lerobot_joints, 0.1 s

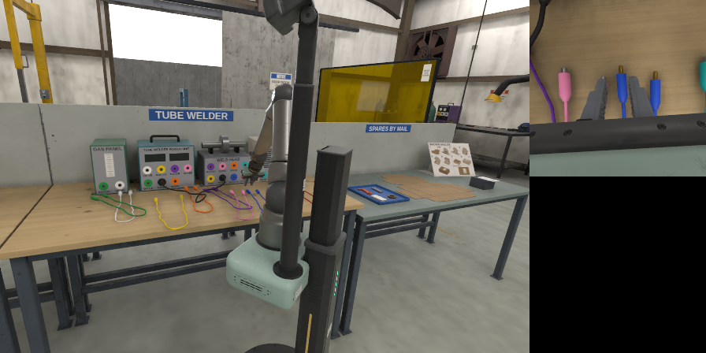R joints 64 26 18 121 -36 0 22, 425 -397 60, 47 -34 -82, -60 -80 0, 26. Torso joints 519. Base. Camera -348 832 530, 46 -84 -28, -87 -49 5
{"j1.pos": 64.3, "j2.pos": 25.7, "j3.pos": 18.2, "j4.pos": 121.1, "j5.pos": -35.9, "j6.pos": -0.2, "j7.pos": 22.3, "grip.pos": 24, "t1.pos": 518.7, "forward.pos": 0.0, "left.pos": 0.0, "turn_left.pos": 0.0}

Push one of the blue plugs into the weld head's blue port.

{"j1.pos": 65.6, "j2.pos": 26.3, "j3.pos": 18.4, "j4.pos": 121.9, "j5.pos": -36.3, "j6.pos": -1.1, "j7.pos": 21.7, "grip.pos": 24, "t1.pos": 518.8, "forward.pos": 0.1, "left.pos": -0.1, "turn_left.pos": 0.0}
